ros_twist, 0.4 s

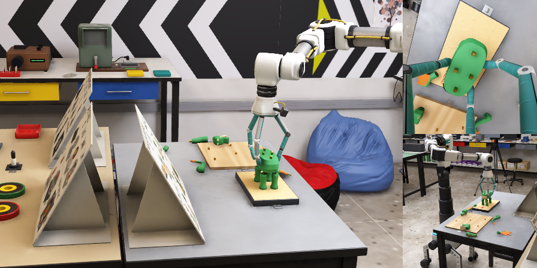R 568 -225 104, 0 1 -100, 100 -8 0, 61, tips 0 -45 199, 28 15 198, -28 18 198. Base. Camera 1075 1446 709, -18 -94 -29, -98 17 3

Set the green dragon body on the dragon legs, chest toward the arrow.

twist: {linear: {x: 0.001, y: -0.001, z: -0.007}, angular: {x: 0.00, y: 0.00, z: 0.00}}
gripper: {position: 0.046}
thumb: {thumb_x: 0.000, thumb_y: 0.000, thumb_z: 0.000}
index: {index_x: 0.000, index_y: 0.000, index_z: 0.000}
middle: {middle_x: 0.000, middle_y: 0.000, middle_z: 0.000}
cmd_vel: {linear: {x: 0.000, y: 0.000}, angular: {z: 0.000}}
